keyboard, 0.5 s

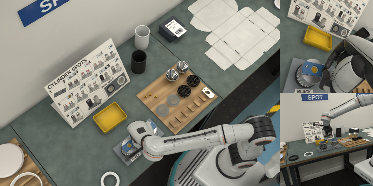R 36 1478 475, -2 100 -1, -37 0 93, 0, tips 23 52 154, 26 79 156, 9 64 89, -15 61 79, -31 59 72. Base. Camera 1566, 4 89 45, 100 -4 0

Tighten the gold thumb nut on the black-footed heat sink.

> s3 e40 thumb 1 1 -1
